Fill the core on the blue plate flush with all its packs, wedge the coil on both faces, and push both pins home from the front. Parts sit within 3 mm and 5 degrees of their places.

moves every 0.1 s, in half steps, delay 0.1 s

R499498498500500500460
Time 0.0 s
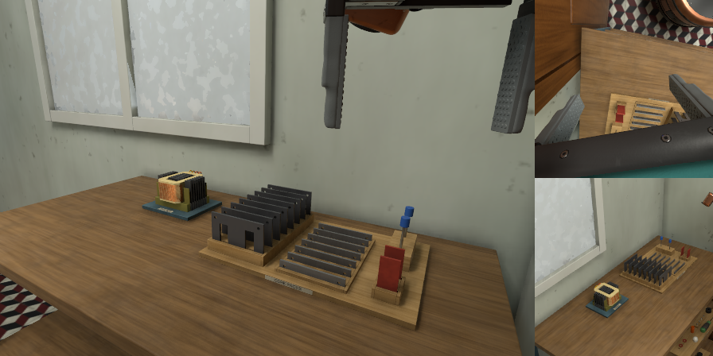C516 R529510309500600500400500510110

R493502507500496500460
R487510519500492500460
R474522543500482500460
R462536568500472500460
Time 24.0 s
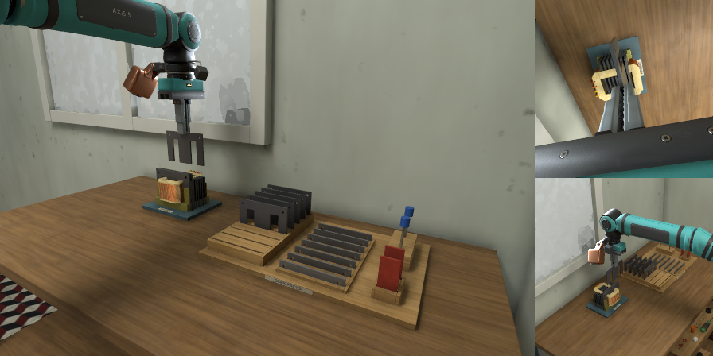C516 R446531452500600500451500413003

R473520521
R491514504
R499506498
hold
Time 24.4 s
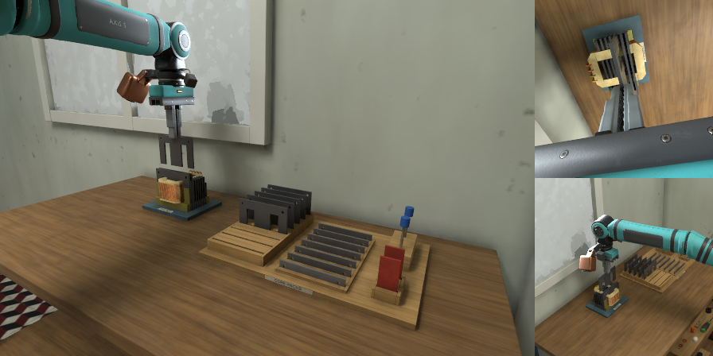C516 R439535458500600500451500413003

hold
hold
hold
R498510497
R498526497
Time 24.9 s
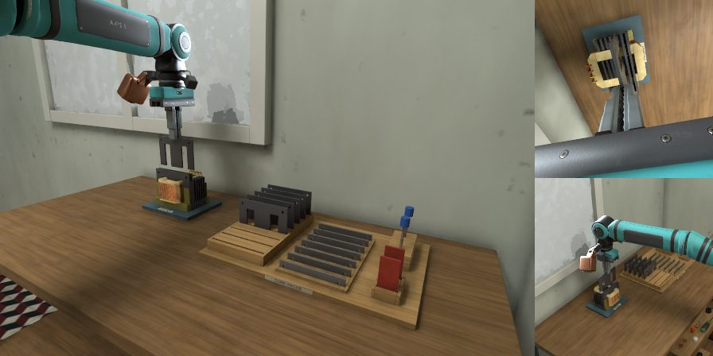C516 R440536458500600500451500413003

R498536497
R498534497
R499528498
R499528498
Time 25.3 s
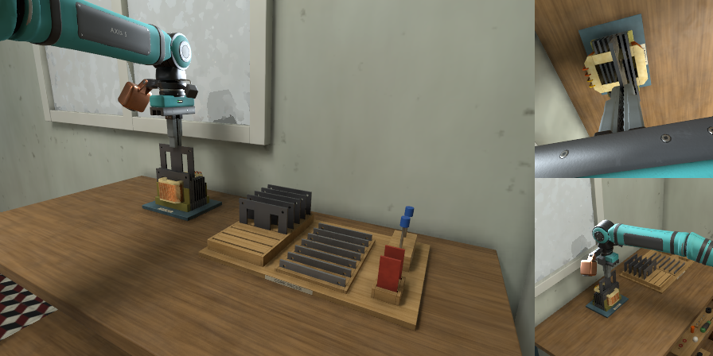C516 R440542458500600500451500413003

R499540498
R499554498
R498556497
R499546498
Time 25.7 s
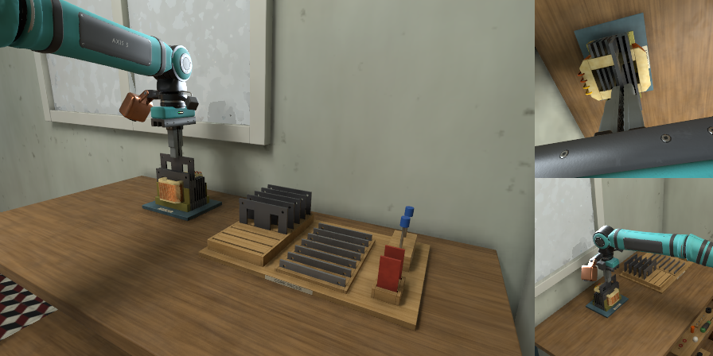C516 R440549458500600500451500413003

R499526498
R499510498
hold
hold
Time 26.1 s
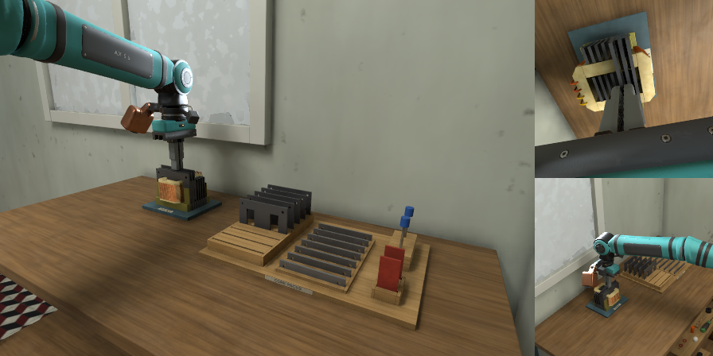C516 R440556458500600500451500413003

hold
R499496498500500500517
hold
hold
hold
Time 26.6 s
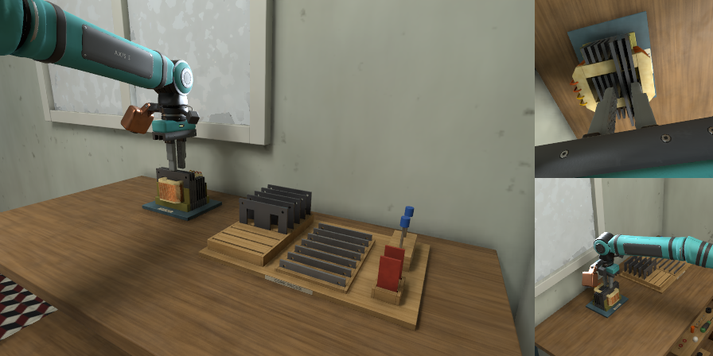C516 R440556458500600500451500413020

R499492496
R504478492
R525472477
R554476455
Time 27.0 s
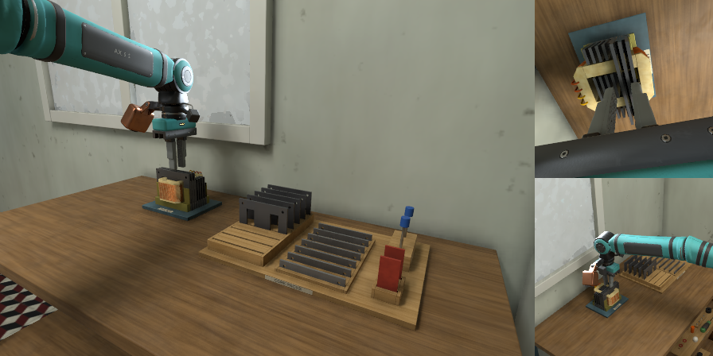C516 R440554457500600500451500413020

R579486435
R592494423
R595500420
R597502419
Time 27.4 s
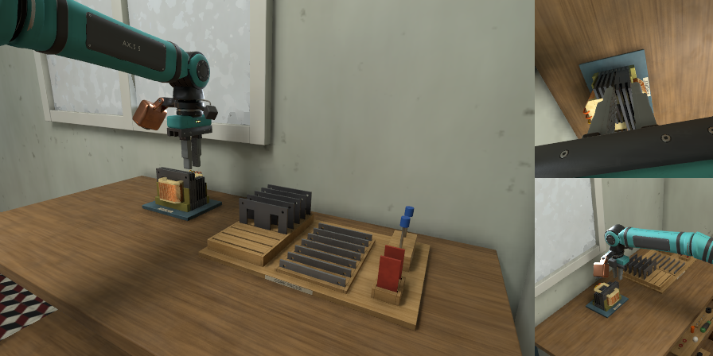C516 R455552446499600500451500413020

R595502420
R595502420
R595502420
R597504419
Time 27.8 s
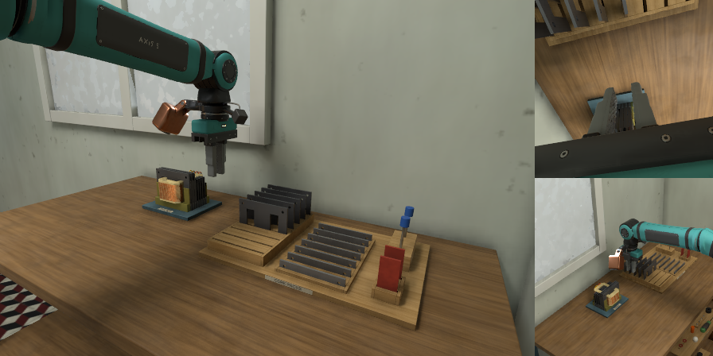C516 R472553432499600500451500413020

R597504419
R595504420
R587508429
R571516440
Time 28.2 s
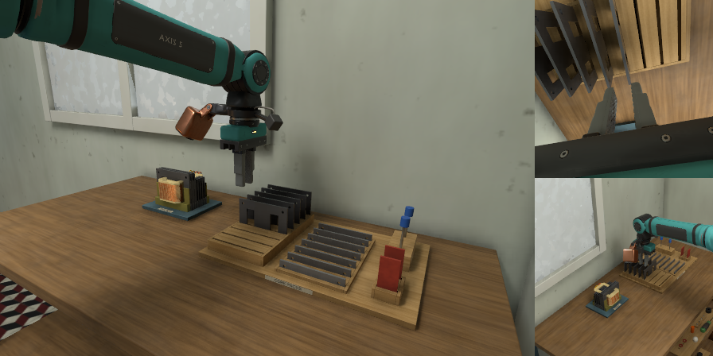C516 R490555418499600500451500413020

R547522459
R524522478
R507516493
hold
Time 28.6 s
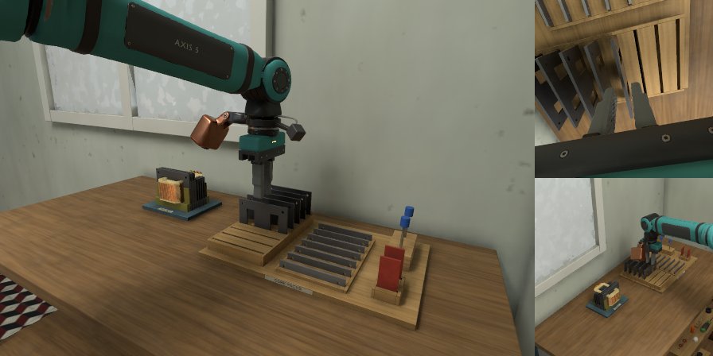C516 R498559411500600500451500413020

hold
hold
R499504498
R499512498
R499518498
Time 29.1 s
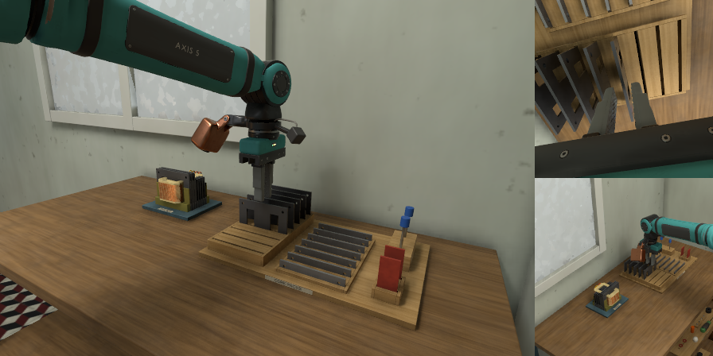C516 R499560411500600500451500413020

R496518498
R496512498
hold
hold
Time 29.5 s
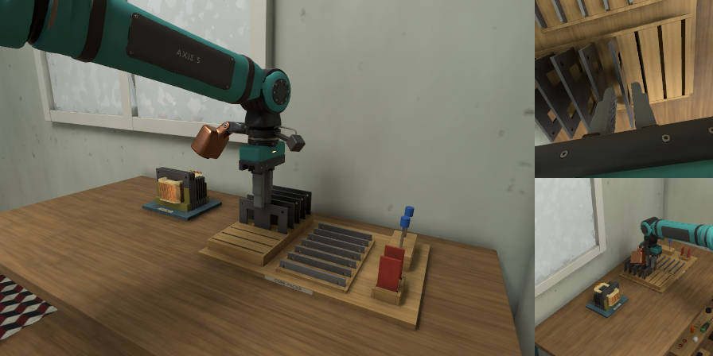C516 R498563411500600500451500413020

hold
R499496498500500500480
hold
hold
hold
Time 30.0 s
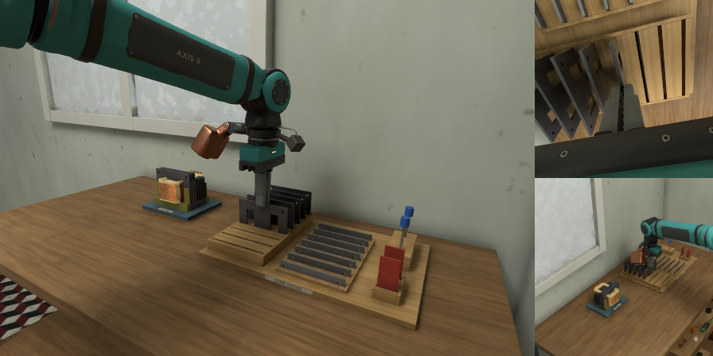C516 R498563411500600500451500413003

R499488498
R499474498
R499444498
R496412498
R494386502
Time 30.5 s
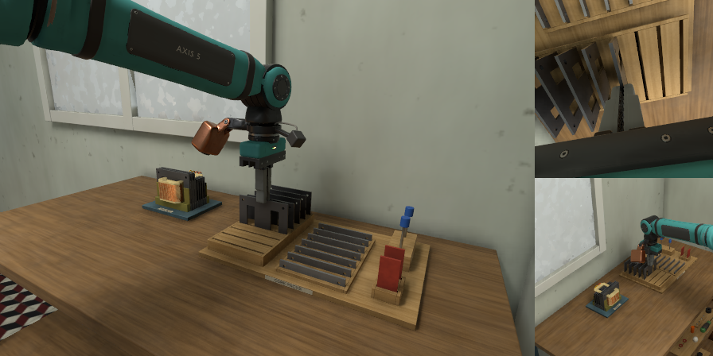C516 R499560411500600500451500413003

R484376509
R468384525
R445404544
R425432560
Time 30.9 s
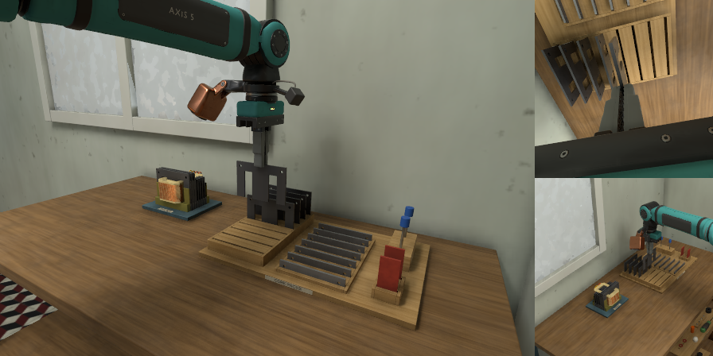C516 R496540413500600500451500413003

R409462572
R403482578
R402492579
R403496581
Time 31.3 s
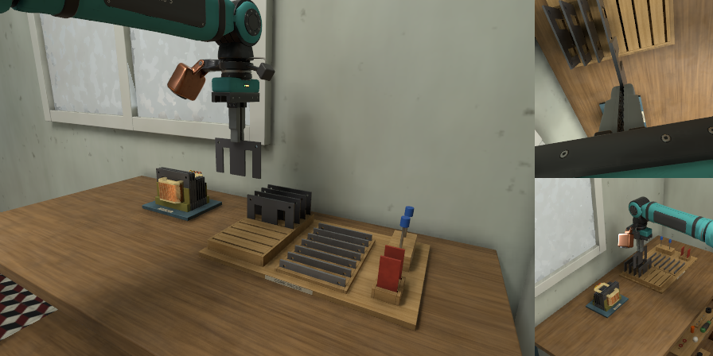C516 R482531425500600499451500413003

R402498579
R400498580
R400498580
R400496580
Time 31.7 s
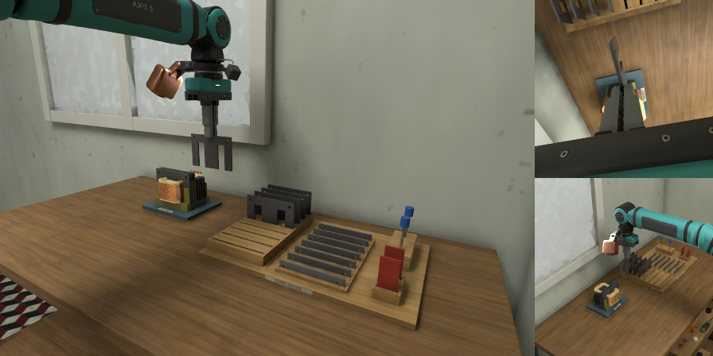C516 R465531440500600499451500413003

R400498580
R410504573
R425514560
R449518539
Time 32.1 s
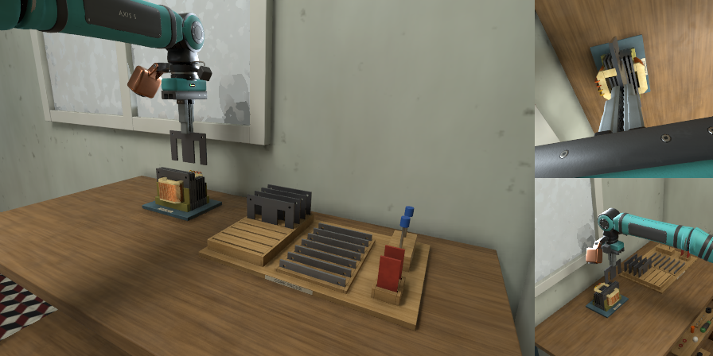C516 R447532454500600499451500413003

R472520520
R489514505
hold
hold
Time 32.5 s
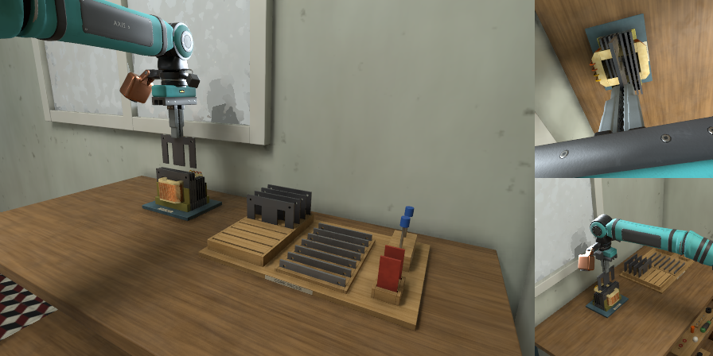C516 R440535460500600500451500413003

hold
R499512498
R499528498
R499536498
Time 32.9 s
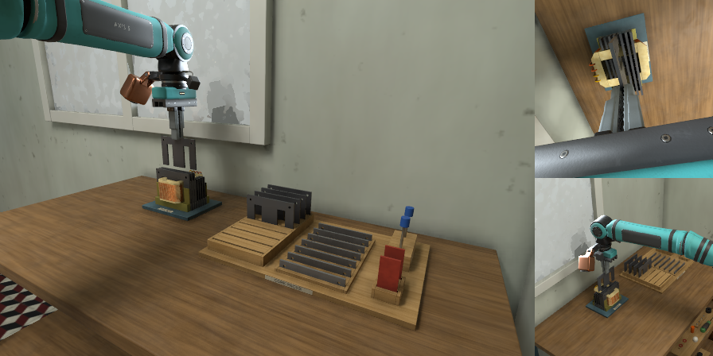C516 R441537460500600500451500413003

R498534497
R498528497
R498528497
R499540498
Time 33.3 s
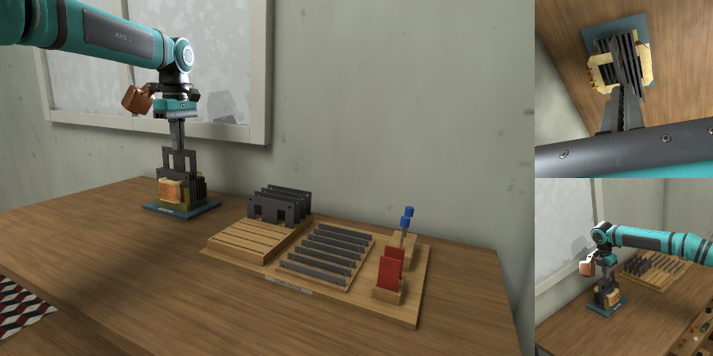C516 R441544459500600500451500413003

R499554498
R499558498
R499546498
R499526498
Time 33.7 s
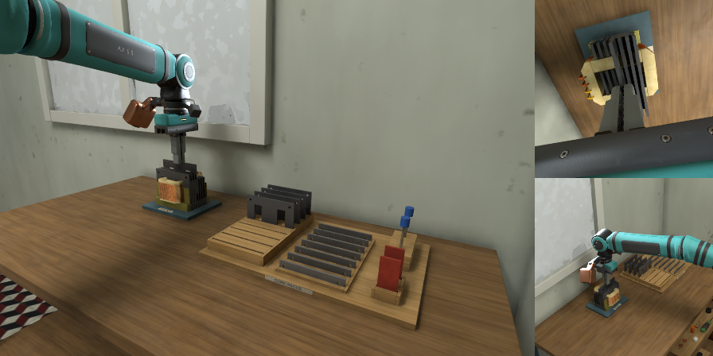C516 R441554459500600500451500413003

hold
hold
hold
R499496498500500500517
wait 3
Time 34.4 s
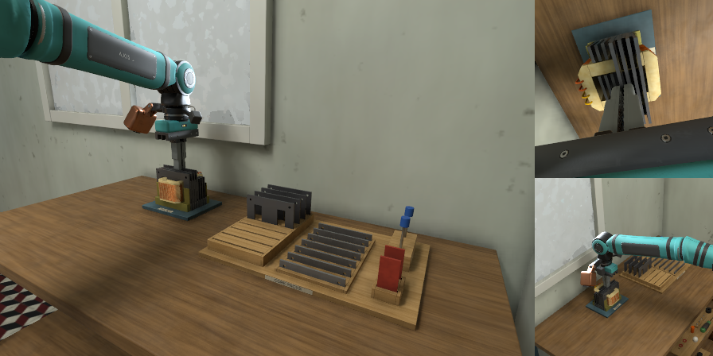C516 R441556460500600500451500413003

hold
hold
R498496497
R504486495
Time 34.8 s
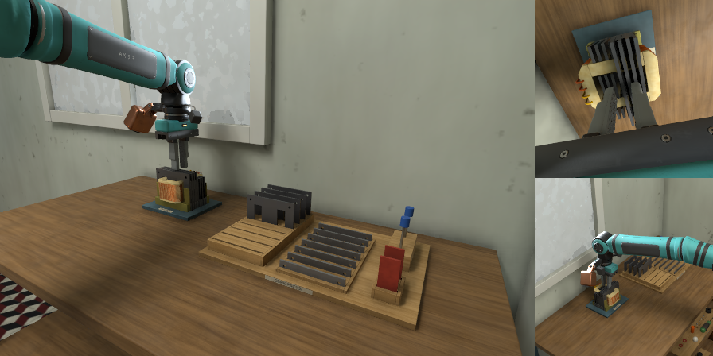C516 R441556459500600500451500413020

R512474489
R540472470
R569482449
R593492434
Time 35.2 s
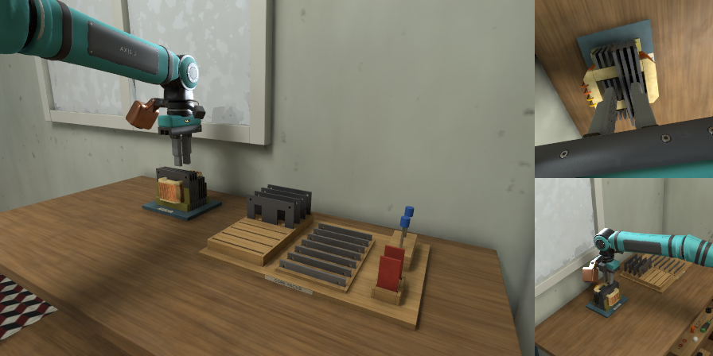C516 R445553457500600500451500413020

R602498430
R602500430
R601500428
R600502427
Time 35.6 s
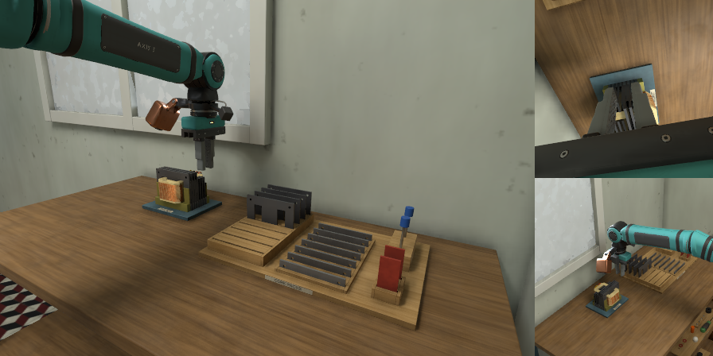C516 R463553445499600500452500413020

R600502427
R601502428
R601502428
R601504428
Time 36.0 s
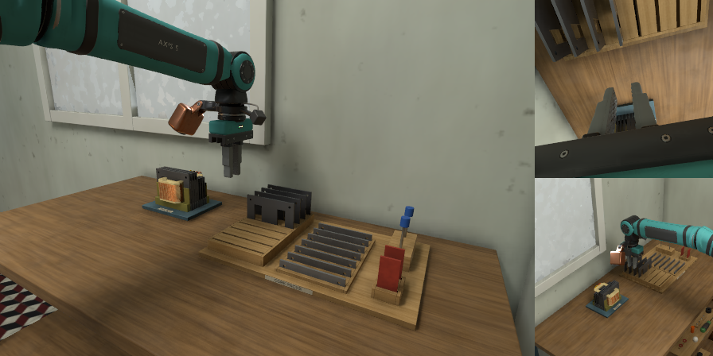C516 R482553432499600500452500413020

R600506430
R585514440
R564520455
R535522473
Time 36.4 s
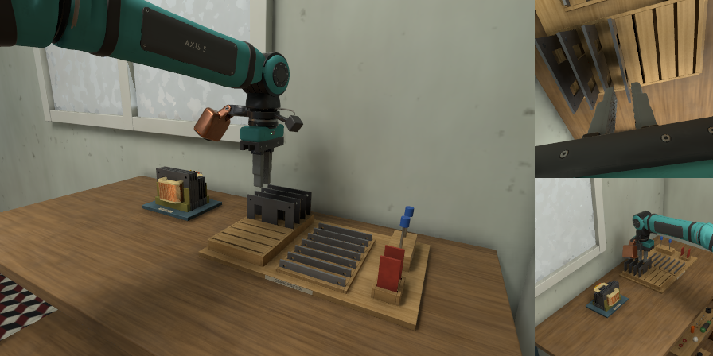C516 R499556420499600500451500413020

R514518488
hold
hold
hold
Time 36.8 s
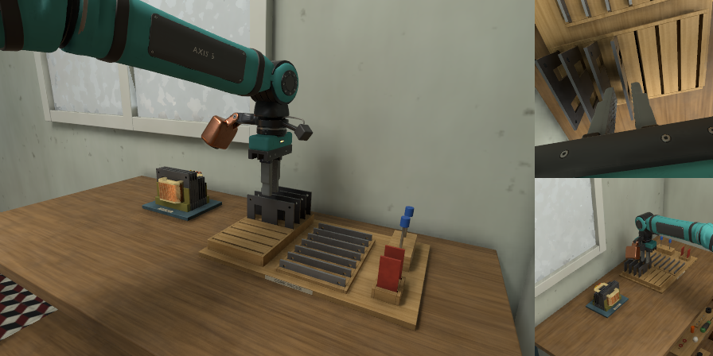C516 R502559418500600500451500413020

R498498497
hold
R499500498
R497506500
R497514500
R497518500
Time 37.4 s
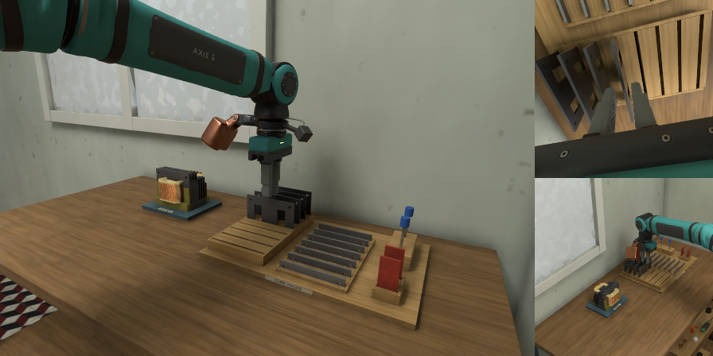C516 R502560418500600500451500413020

R499518498
hold
hold
hold
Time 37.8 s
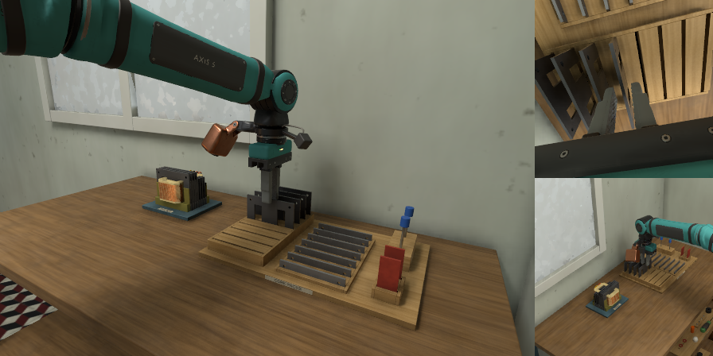C516 R502563418500600500451500413020

R499498498502500499480
hold
hold
hold
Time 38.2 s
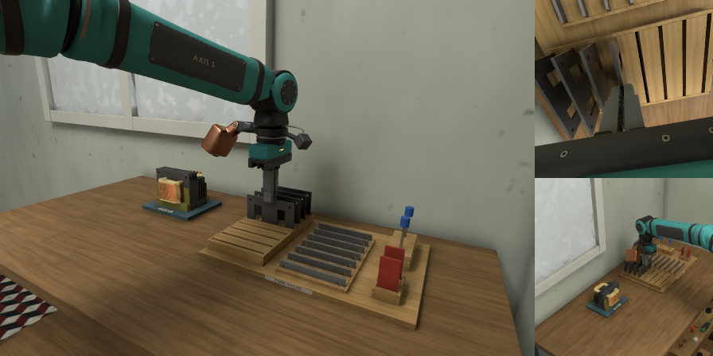C516 R503563418500600500451500413004

R496494498
R496480498
R496462498
R499428498
R497398500
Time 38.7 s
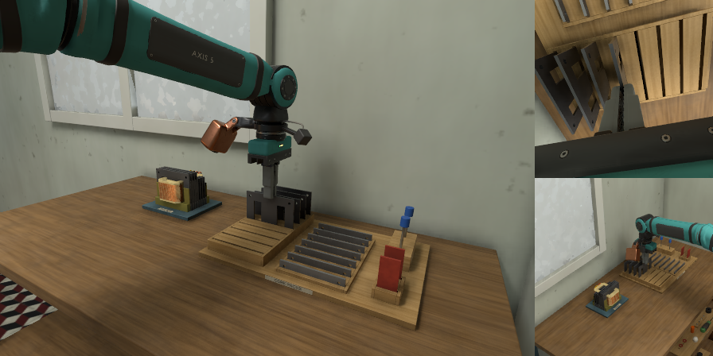C516 R502560418500600500451500413003

R491378504
R478378513
R455394530
R432418546
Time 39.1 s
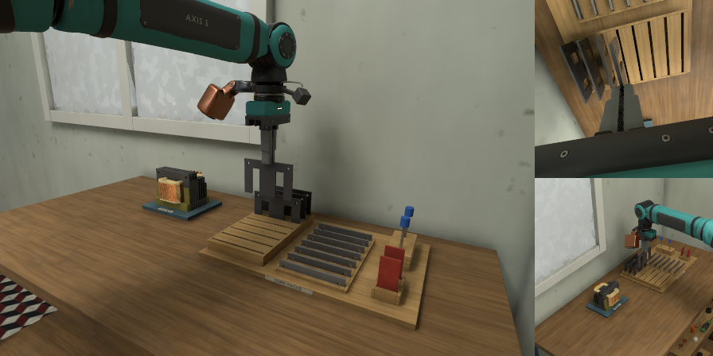C516 R500540420500600500451500413003

R412448560
R401472568
R399488572
R397494573
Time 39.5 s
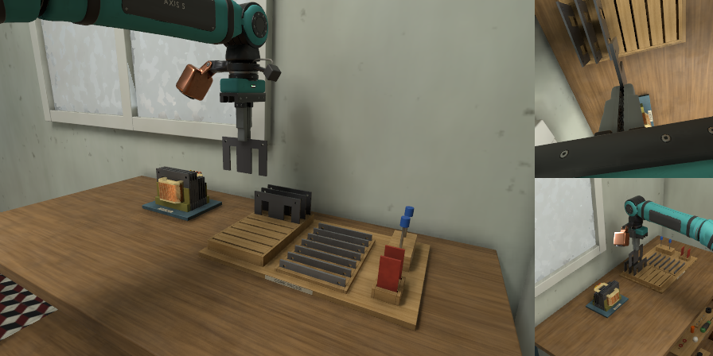C516 R485531431501600500451500413003

R396496571
R396496571
R396496571
R396498571
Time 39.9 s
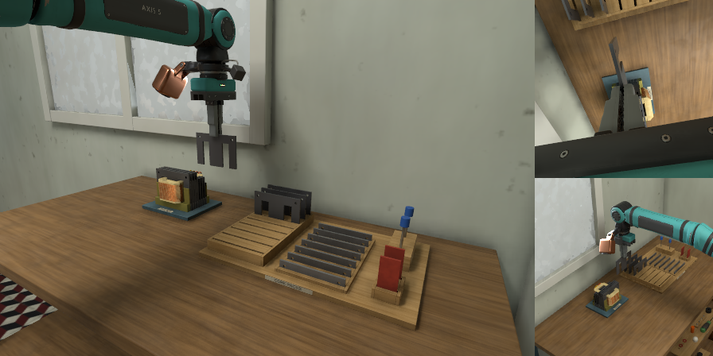C516 R467531444501600500451500413003

R396498571
R398498570
R412506560
R432516546
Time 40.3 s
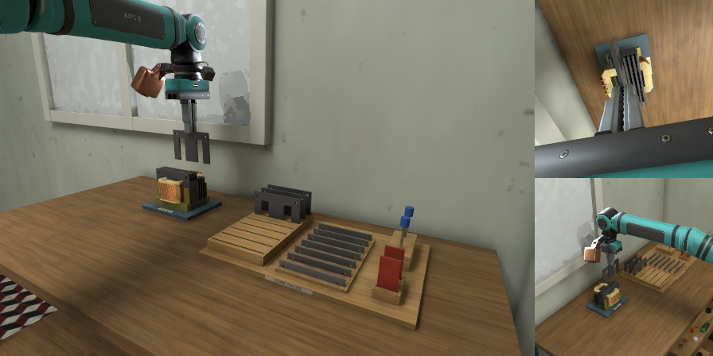C516 R448531457501600500451500413003

R461520525
R483518510
hold
hold
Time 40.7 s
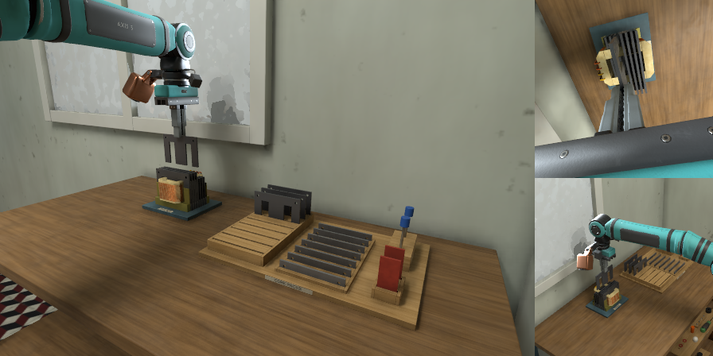C516 R442535461500600500451500413003

hold
hold
R499512496
R499528496
R499536496
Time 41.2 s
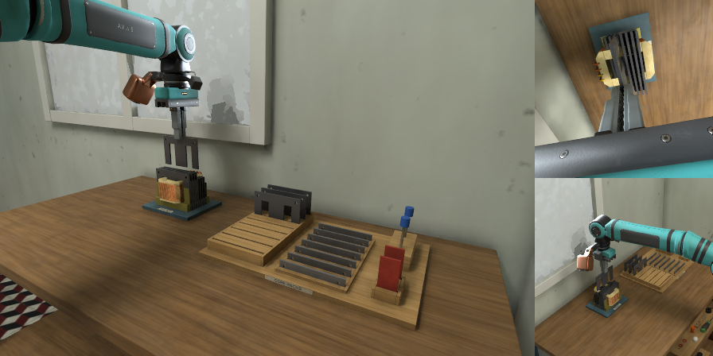C516 R442537461500600500451500413003

R499532498
R499528498
R499528498
R498540497
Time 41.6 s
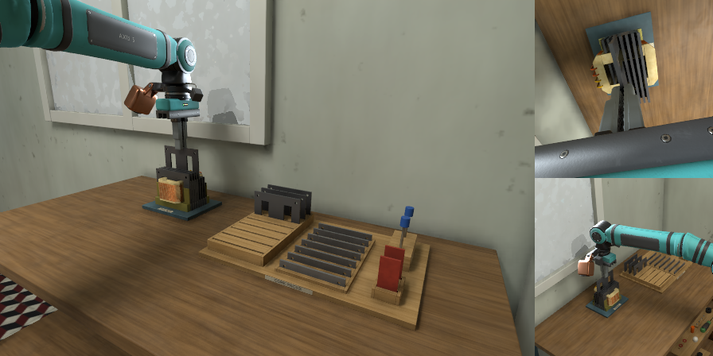C516 R442544461500600500451500413003

R499554498
R497556500
R499548498
R498528497
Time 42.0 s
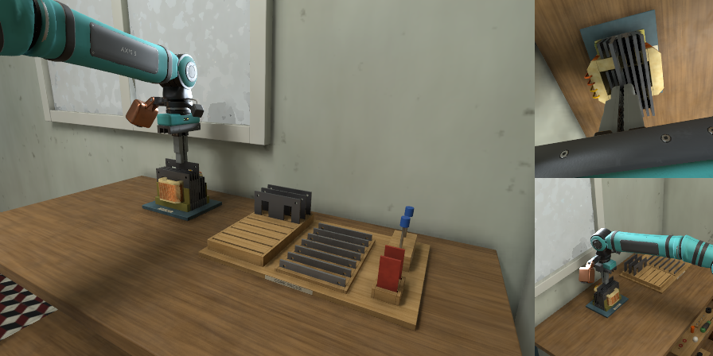C516 R442553461500600500451500413003

R498510497500500500500
hold
hold
R499496498500500500517
hold
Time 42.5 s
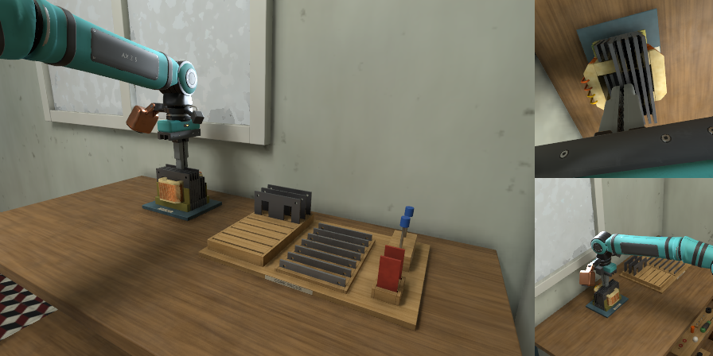C516 R442556461500600500451500413003

hold
hold
R500492497
R505478494
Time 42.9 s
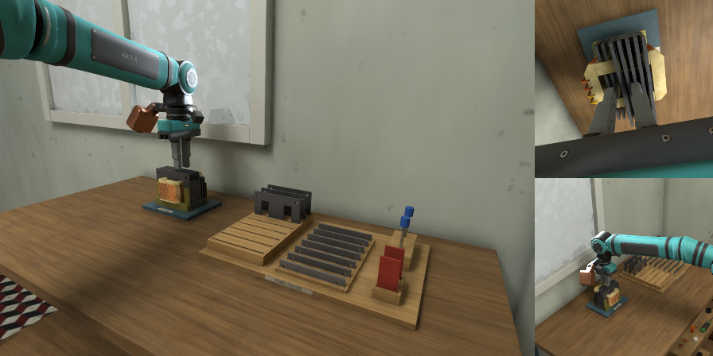C516 R442556461500600500451500413020

R526472482
R558476464
R586486449
R602494440
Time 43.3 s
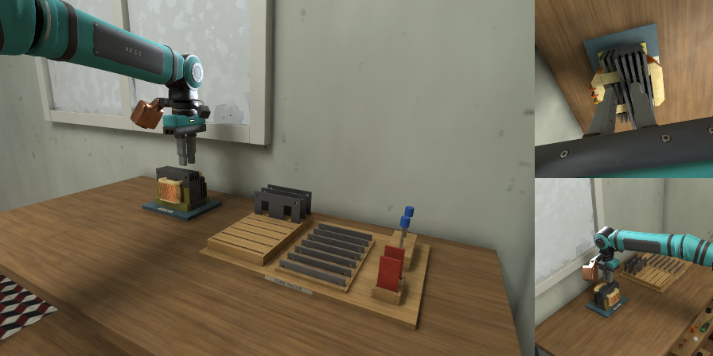C516 R449553457500600500451500413020

R605498438
R607502437
R607502437
R607504437
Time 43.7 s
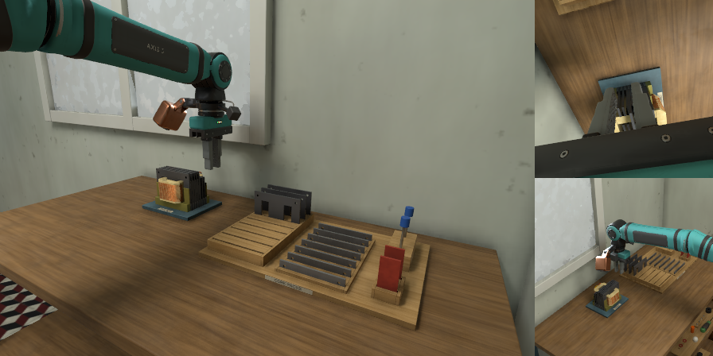C516 R468553447500600501451500413020

R605504438
R605504438
R605504438
R606504435
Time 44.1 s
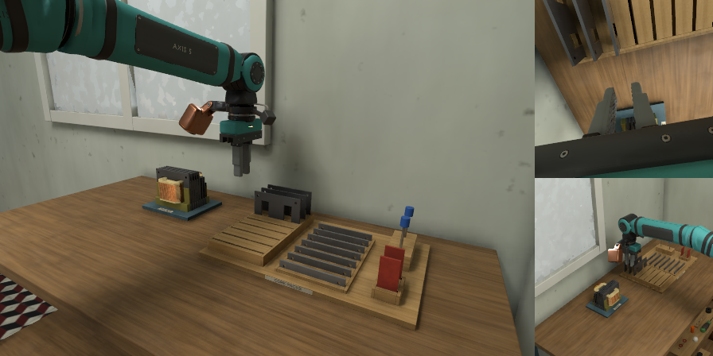C516 R487554436499600501451500413020

R596508442
R579516452
R551522469
R524522483
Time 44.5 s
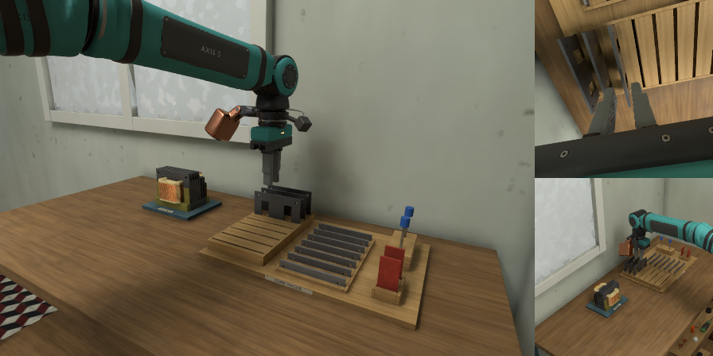C516 R504556426500600501451500413020

R507514493
R499506498
hold
hold
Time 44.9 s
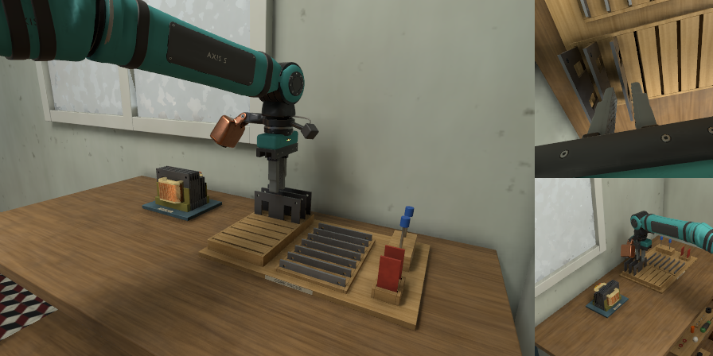C516 R506559425500600500451500413020

hold
R497504500
R497512500
R497518500
R498518497
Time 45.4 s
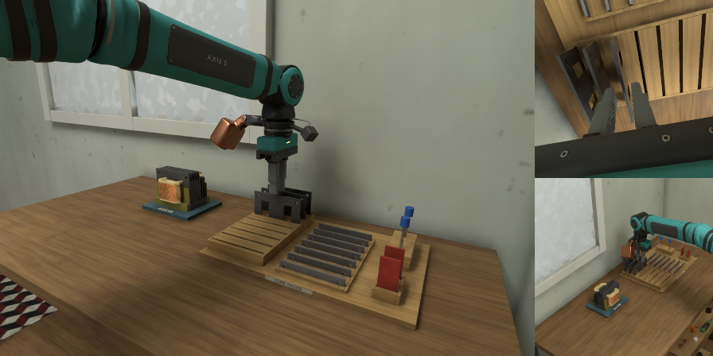C516 R506561425500600500451500413020

R498510497
hold
hold
R499498498500500500480
hold
